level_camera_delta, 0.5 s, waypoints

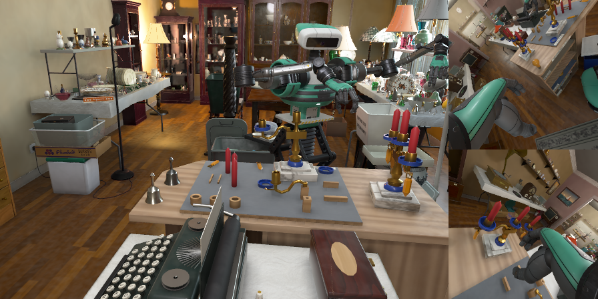R 493 296 1379, 15 97 -20, 52 -25 -82, 48, tips 15 15 124, 24 78 125, 6 79 126, -10 40 65, -21 39 60. L 1041 237 1760, 2 100 3, 49 -4 87, 76, tips 15 -1 124, 24 -92 125, 6 -93 125, -10 -40 66, -21 -39 59. Base. Camera 609, 0 32 95, 100 0 0

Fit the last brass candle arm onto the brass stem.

R417541449508564496502t500499500i500501500m500501500r500500500l500500500 L500500500500500500499t500500500i500500500m500499500r500500499l500500500 B500500500
